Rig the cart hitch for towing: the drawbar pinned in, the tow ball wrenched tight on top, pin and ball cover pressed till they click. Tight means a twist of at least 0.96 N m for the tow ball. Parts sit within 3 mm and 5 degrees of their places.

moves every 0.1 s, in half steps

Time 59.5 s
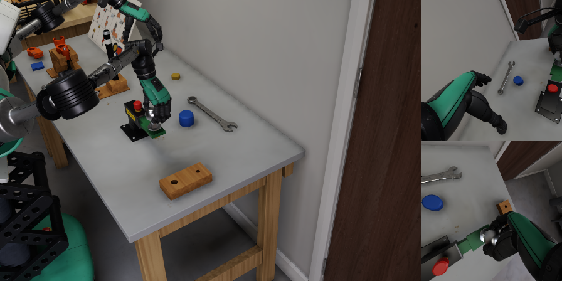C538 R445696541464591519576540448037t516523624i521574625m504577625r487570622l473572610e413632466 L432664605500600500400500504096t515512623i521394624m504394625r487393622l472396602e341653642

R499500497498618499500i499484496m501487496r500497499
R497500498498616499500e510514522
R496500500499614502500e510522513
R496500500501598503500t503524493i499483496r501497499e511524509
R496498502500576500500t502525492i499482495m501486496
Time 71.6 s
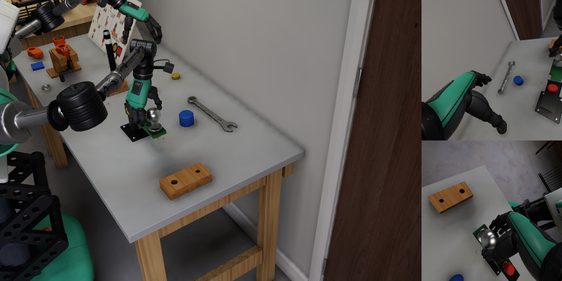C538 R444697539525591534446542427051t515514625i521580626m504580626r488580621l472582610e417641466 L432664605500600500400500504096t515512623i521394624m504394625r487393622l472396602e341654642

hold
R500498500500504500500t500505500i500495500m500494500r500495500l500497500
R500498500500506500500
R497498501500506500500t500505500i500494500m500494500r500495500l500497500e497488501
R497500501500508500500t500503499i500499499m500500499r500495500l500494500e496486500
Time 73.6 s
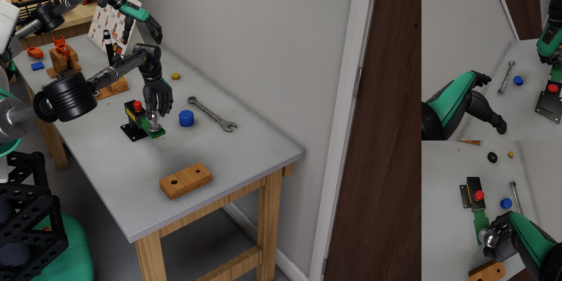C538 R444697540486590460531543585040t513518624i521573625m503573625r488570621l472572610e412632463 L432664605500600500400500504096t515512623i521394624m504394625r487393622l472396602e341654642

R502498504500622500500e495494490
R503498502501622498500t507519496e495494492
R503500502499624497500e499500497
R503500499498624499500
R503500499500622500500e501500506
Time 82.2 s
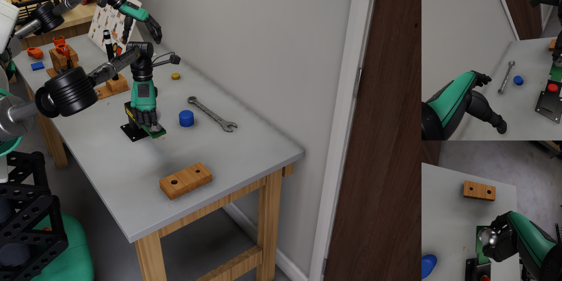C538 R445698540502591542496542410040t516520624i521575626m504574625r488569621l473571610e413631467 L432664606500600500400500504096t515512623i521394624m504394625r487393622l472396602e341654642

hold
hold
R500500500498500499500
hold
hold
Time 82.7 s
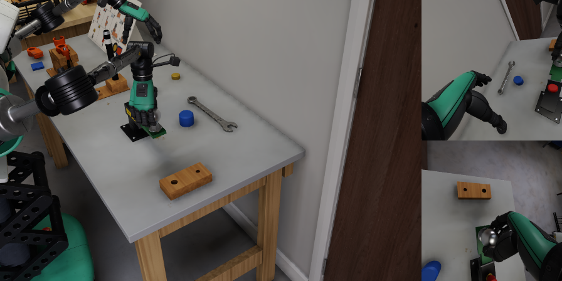C538 R445698540506591542489542410040t515520624i521575626m504574625r488569621l473571610e413631467 L432664605500600500400500504096t515512623i521394624m504394625r487393622l472396602e341654642

R501500498500498500500t502512498i499491499m500496499
R501500498500494500500t501504500i500497500m500499500
R503500499500486500500t500499500i500501500m500501500r500501500l500501500
R502500501500478500500t500499500i500501500m500502500r500502500l500502500
R503500502500458500500t500499500i500502500m500502500r500503500l500503500
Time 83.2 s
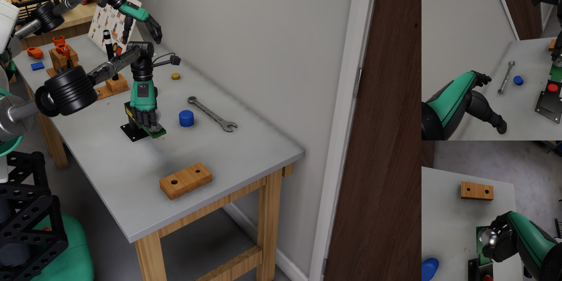C538 R445698540502591542498542409043t515517624i521576626m503575625r488570621l473572610e413631467 L432664605500600500400500504096t515512623i521394624m504394625r487393622l472396602e341654642

R505500503500438500500t500498500i500503500m500502500r500503500l500503500
R504498505502414501500t500496500i500504500m500504500r500504500l500504500e501508484
R503498507502396501500
R502500508500386500500i500501500r500504500l500504500e505518484
R504500509500386500500r500506500l500506500
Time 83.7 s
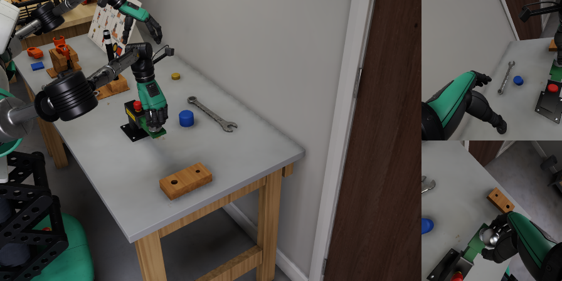C538 R445697541470591530563542435051t515514624i521580626m503580625r488575621l473577610e413633463 L432664605500600500400500504096t515512623i521394624m504394625r488393622l472396602e341654642

R499500509500386500500m501500500
R498500508503384499500
R495500509503384499500t499500500
R496498507501384498500e506524487
R494498506500386500500
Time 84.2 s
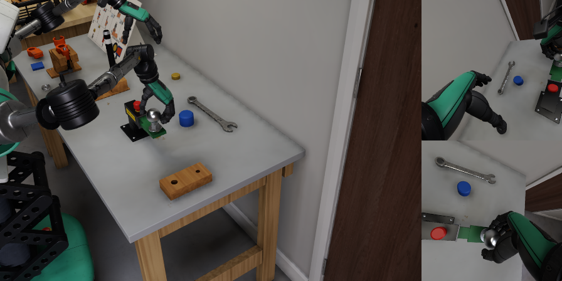C538 R444697541459591489588542522052t515513624i521580626m504580625r488580621l473582610e414637460 L432664605500600500400500504096t515512623i521394624m504394625r487393622l472396602e341654642

R492500505502386501500
R491500504502384501500
R490498501503384499500e508526502
R488500500502386501500
R490500496500386500500e503506507
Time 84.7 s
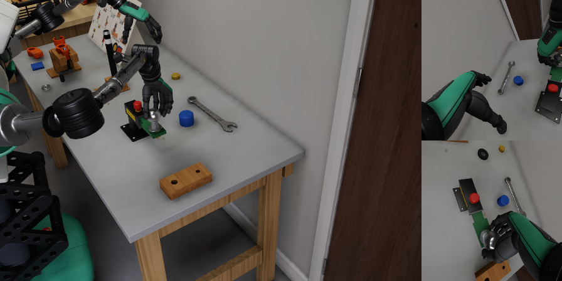C538 R443697541488591459525542587052t515513624i521580626m504580625r488580621l473582610e416643461 L432664605500600500400500504096t515512623i521394624m504394625r487393622l472396602e341654642

R491500495500384500500e502496513
R494498494502384501500e505506515
R493498493502384501500e504500517
R495502490500384500500e502498513
R498498492501386498500t500501500e503502514
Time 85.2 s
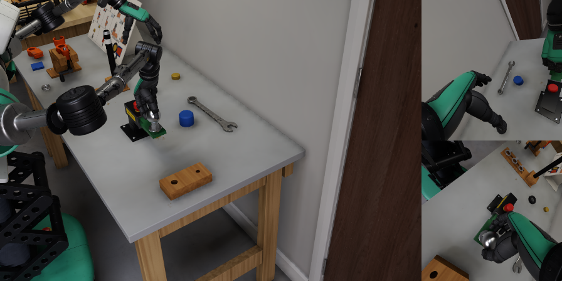C538 R443698540530590470437543565052t515513624i521580626m504580625r488580621l473582610e416642464 L432664605500600500400500504096t515512623i521394624m504394625r487393622l472396602e341654642

R498500492500386500500
R501500491500384500500e500492512
R504498490500384500500t500501500
R504498493499384502500
R506500494499388502500e498486508
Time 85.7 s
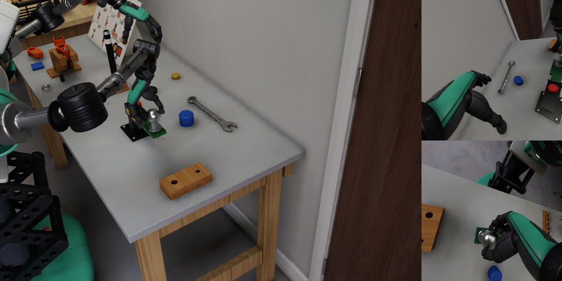C538 R444698539541590511412543477051t515514624i521580626m504580625r488580621l473582610e417642467 L432664605500600500400500504096t515512623i521394624m504394625r487393622l472396602e341654642

R506500494500404500500e497486505
R505498496500426500500e497490498
R503500499500458500500
R500500500500484500500
hold
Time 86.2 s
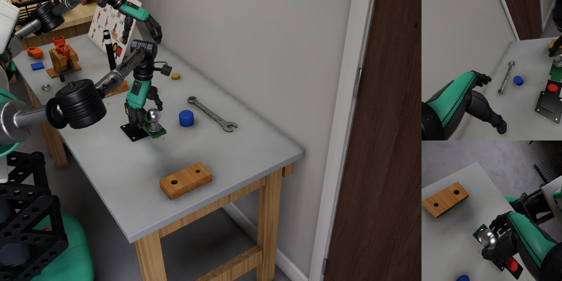C538 R444698539529591531438542434051t515514624i521580626m504580625r488580621l473582610e416640467 L432664605500600500400500504096t515512623i521394624m504394625r487393622l472396602e341654642

R500498500
Rt500503500i500497500m500497500r500497500l500499499
R500498500500504500500t500505500i500495500m500495500r500495500l500497499
R498500499500506500500t500505500i500495500m500495500l500496500
R498500499500506500500t500501500i500498500m500498500r500495500l500494500
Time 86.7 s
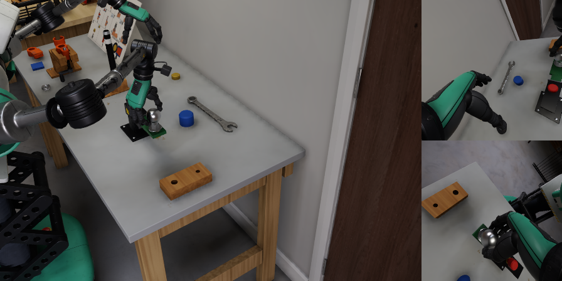C538 R444698539530591530436542436044t515516625i521575626m504575625r488576621l473578609e416640467 L432664606500600500400500504096t515512623i521394624m504394625r487393622l472396602e341654642

R498500499500508500500t500505499i500498499r500495500l500494500
R498500499500520500500t501511498i500495499m500499499
R497500501500536500500t502518497i500492498m500497499
R494498501498568499500
R492498505498600499500t503518497i499491499m500496500r500498500l500498500
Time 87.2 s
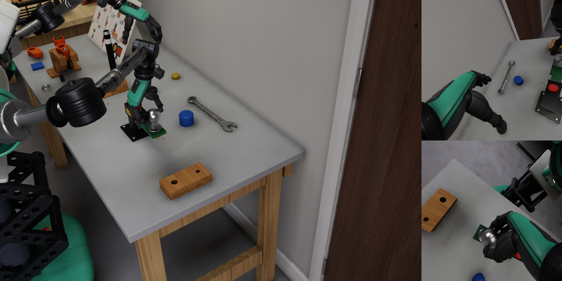C538 R444698539539590517417543464041t513518624i521574625m504574625r488571621l473573609e416639467 L432664606500600500400500504096t515512623i521394624m504394625r487393622l472396602e341654642

R491500506500616500500t504518497
R493500507500620500500i499490498l500498500e498498492
R495500509500622500500
R495500509500622500500i500491498m500497499
R498500508500620500500
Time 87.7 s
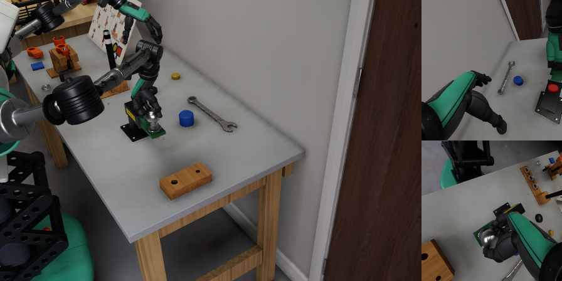C538 R444698540533590473429543556040t513517624i521573625m504573625r488569621l473571609e415637467 L432664605500600500400500504096t515512623i521394624m504394625r487393622l472396602e341654642

R499498509502620501500
R500498507501620498500
R500498507501620498500
R503498507500620500500t506519496e492490483
R503498507500620500500e497500486
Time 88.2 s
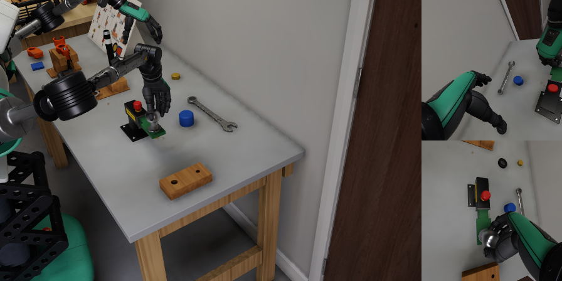C538 R444698540492590458517543589040t512518624i521573625m504573625r488569621l473571609e413632464 L432664605500600500400500504096t515512623i521394624m504394625r487393622l472396602e341654642

R504500505500620500500e497500486
R502498504501620498500e496496491
R503498502499620497500t508519497e496494495
R503500502498622499500e498498499
R503500499500620500500e501500503
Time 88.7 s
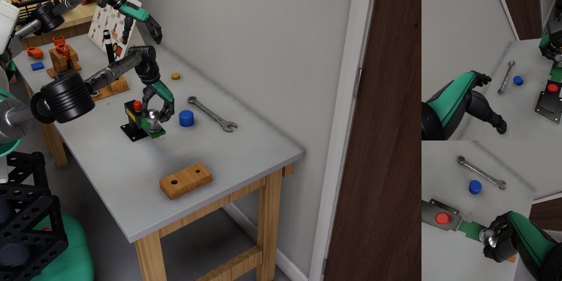C538 R444698540459590487587543526040t513518624i521573625m504574625r488569621l473571609e412632461 L432664605500600500400500504096t515512623i521394624m504394625r487393622l472396602e341654642

R501500498500620500500e501500506
R499500497498620499500e503500511
R499500497498620499500t507517497m500494499
R498500496498620499500e507506516
R497500498498620499500
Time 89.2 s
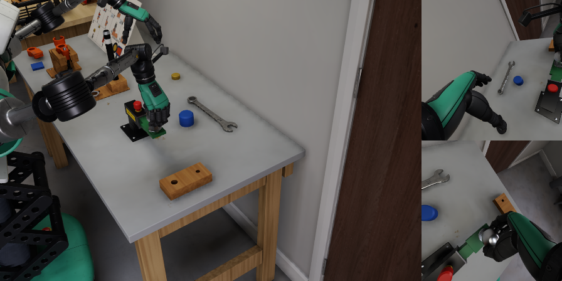C538 R445698540470591530564542436040t515520624i521575625m503575625r488569621l473571609e412632463 L432664605500600500400500504096t515512623i521394624m504394625r487393622l472396602e341654642

R495500497498620499500e504498521
R494500499498618499500
R496500500500602500500
R496500500500580500500t503515497i499488498m501494498
R498500499499546502500
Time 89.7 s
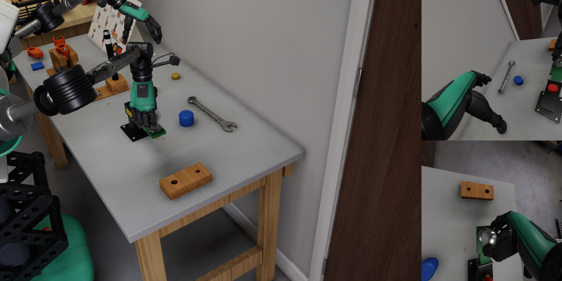C538 R445698540504590542492543410040t516520624i521575625m504574625r488569621l473571609e412630467 L432664605500600500400500504096t515512623i521394624m504394625r487393622l472396602e341654642

hold
hold
R502500501500498500500t502512498i499491499m500496499
R502500501500494500500t501504500i500497500m500498500
R502500501500486500500t500499500i500501500m500501500r500501500l500501500e504508498
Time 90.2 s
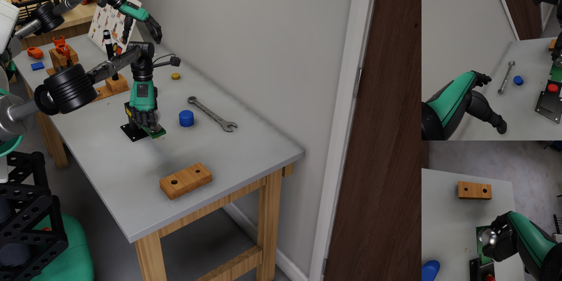C538 R445698540504591542492542410041t516519625i521576626m503575626r488569621l473571609e412630467 L432664605500600500400500504096t515512623i521394624m504394625r487393622l472396602e341654642

R503500502500476500500t500499500i500501500m500501500r500502500l500502500
R505502503500456500500t500498500i500502500m500502500r500503500l500503500
R505500503500434500500t500498500i500502500m500502500r500503500l500503500
R504500505501410498500t500495500i500504500m500504500r500506500l500506500
R505498508503390499500t499496500i500502500r500508500l500508500e503514480
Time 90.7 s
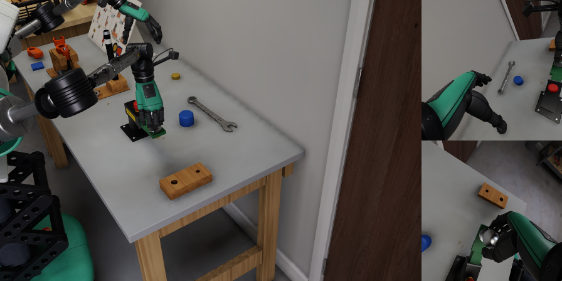C538 R445698540480591537543542420050t516515625i521580626m503579626r488575621l473577609e413631465 L432664606500600500400500504096t515512623i521394624m504394625r487393622l472396602e341654642

R502498508502380501500t499498500m501502500e504518479
R502500508500378500500
R499500509501378498500
R496498510501378498500
R495498509502378501500e504520486
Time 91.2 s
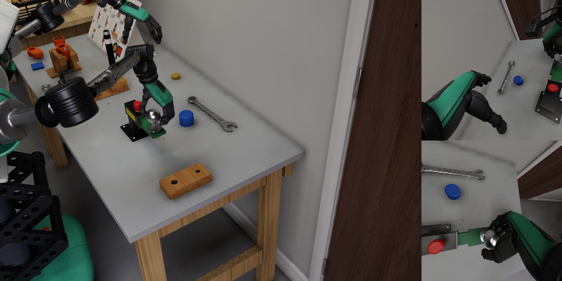C538 R444698541458591499591542502051t515514625i521580626m504580626r488580621l473582609e413635461 L432664605500600500400500504096t515512623i521394624m504394625r487393622l472396602e341654642

R493500507502378501500e506524490
R492502505502378501500e509528494
R491498504501378498500e508524495
R489498503501378498500e508524502
R488500500502378501500
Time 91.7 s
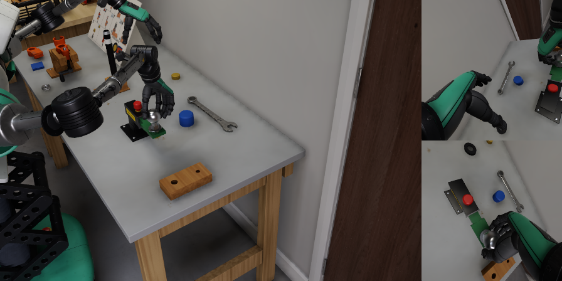C538 R443698541483591461538543582051t515514625i521580626m504580626r488580621l473582609e415641460 L432664605500600500400500504096t515512623i521394624m504394625r487393622l472396602e341654642

R489500498502378501500
R491500495502378501500e503500511
R493500493500378500500e504502517
R493498493500378500500e502498515
R494500491502378501500e502498513
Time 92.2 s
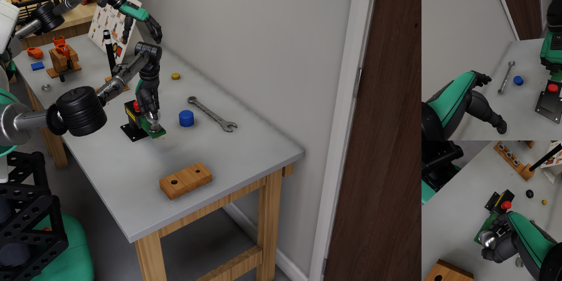C538 R443698540527590467443543570052t515513625i521580626m504580626r488580621l473582609e417643464 L432664605500600500400500504096t515512623i521394624m504394625r487393622l472396602e341654642

R499498490502378501500
R500500488500378500500
R501500491500378500500e500492512
R502500492500378500500e500492512
R505498491500380500500
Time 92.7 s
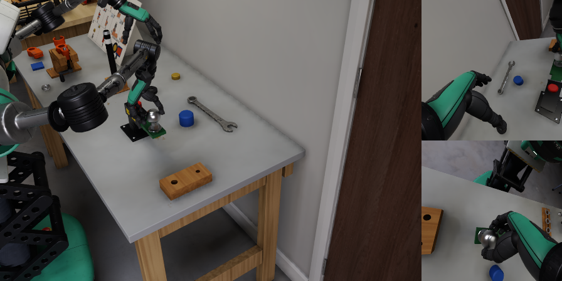C538 R444698539542590510412543481052t515513625i521580626m504580626r488580621l473582609e417642466 L432664606500600500400500504096t515512623i521394624m504394625r487393622l472396602e341654642

R506498494500396500500e499490506
R505500496500420500500e495480504
R504500498498456499500
R501498498498484499500
R500500500
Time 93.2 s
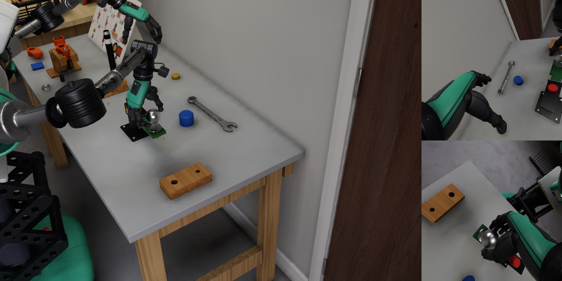C538 R444698539533591527431542441052t515513625i521580626m504580626r488580621l473582609e416639467 L432664605500600500400500504096t515512623i521394624m504394625r487393622l472396602e341654642

hold
hold
hold
R498498499500504500500t500506500i500495500m500495500r500495500l500494500
R498498499500506500500
R500500500500506500500t500506500i500494500m500495500r500495500l500495500
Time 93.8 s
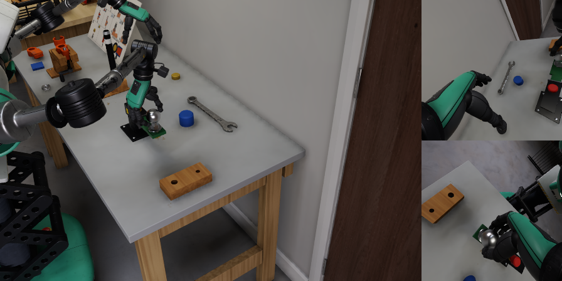C538 R444698539533591526430543443045t515516625i521576626m504576626r488576621l473577609e416639467 L432664605500600500400500504096t515512623i521394624m504394625r487393622l472396602e341654642

R500500500500508500500t500502500i500499500m500500499r500495500l499496500
R497500501500518500500t501508499i500497499m500499499
R496500502500534500500t501514497i500493498m500498499l500498500
R493500503500568500500t502518496i500491498m500497499
R492500505500598500500
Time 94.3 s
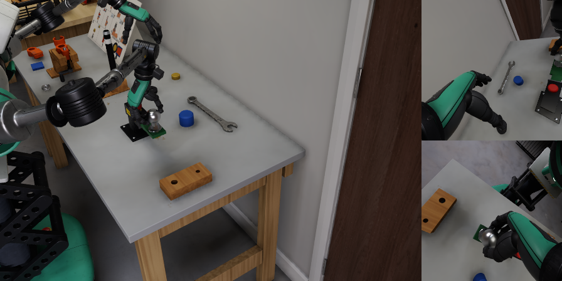C538 R444698539540590516417543465041t514518624i521574625m504574625r488571621l473573609e416639467 L432664606500600500400500504096t515512623i521394624m504394625r487393622l472396602e341654642

R491498506500614500500t503518497i499491499m500496500r500498500l500498500
R493498507500618500500
R495500509500618500500e496494491
R496500510502618501500t504519496e495494485
R498500511502618501500e494490487
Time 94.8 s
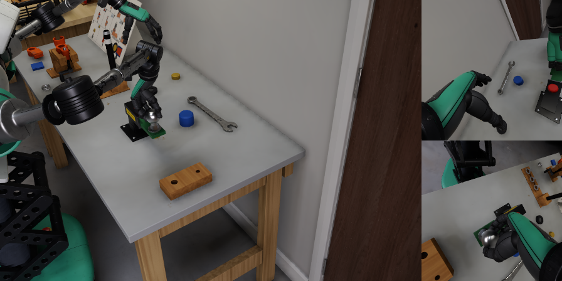C538 R444698540534590474428543555040t513518624i521573625m504573625r488570621l473571609e415637466 L432664605500600500400500504096t515512623i521394624m504394625r487393622l472396602e341654642

R499498509500618500500
R500498507500618500500
R502500508501618498500e491484488
R503498507501618498500e494492487
R503498507500616500500e496496488
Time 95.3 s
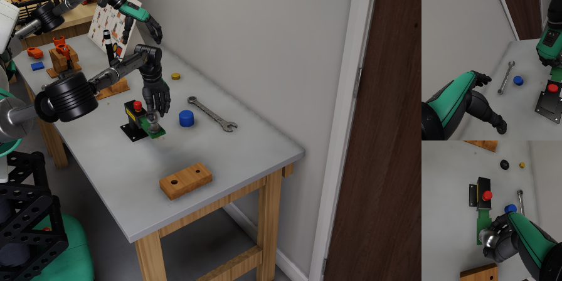C538 R444698540494591458513542590040t513518624i520573625m504573625r488569621l473571609e413633463 L432664605500600500400500504096t515512623i521394624m504394625r487393622l472396602e341654642

R504498505500616500500t507519496m500497499e494490494
R505498503498618499500e495494492
R503500502498618499500e497494498
R504500500498618499500e500500500
R503500499499618497500e501500503
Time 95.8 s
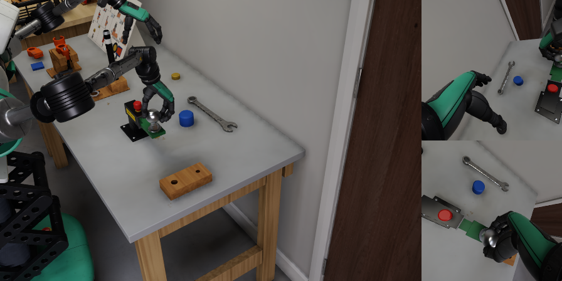C538 R444698540460590485584543532040t513519624i520573626m504574625r488569621l473571609e412631461 L432664605500600500400500504096t515512623i521394624m504394625r487393622l472396602e341654642

R503500499499618497500e502504504
R501498498498618499500
R499500497500618500500e503500514
R498500496500618500500t507516497i500490498m500495499e506506513
R498500496498618499500
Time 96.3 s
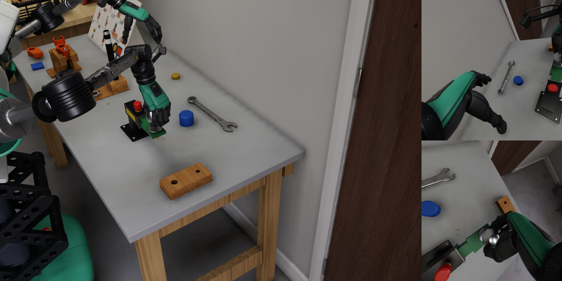C538 R445698540468590528569543442040t514520624i521575626m503575625r488569621l473571609e412632463 L432664605500600500400500504096t515512623i521394624m504394625r487393622l472396602e341654642

R496500495497618501500e501492524
R495500497498614499500
R495500497500598500500
R495498497499578502500e501496514
R495496497499546502500t503514498m501492498
